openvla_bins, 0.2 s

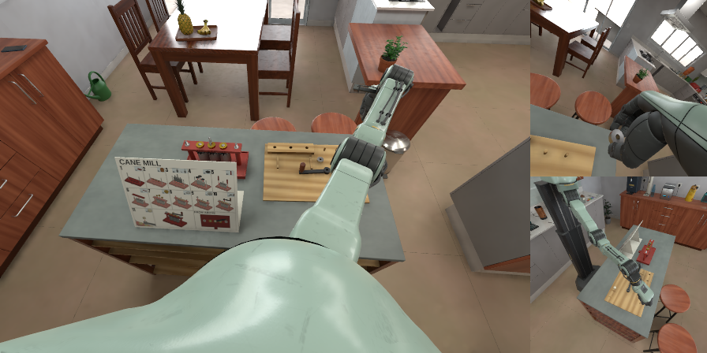R 412 -258 902, 0 56 83, 36 -77 52, 21, tips 18 35 148, 32 75 150, 7 76 149, -13 51 67. Base. Head 11 56. Camera 848, 0 -56 -83

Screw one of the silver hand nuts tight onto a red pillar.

121 126 125 128 127 127 13 128 128 128 128 128 128 128 128 128 128 128 128 128 128 128 128 128
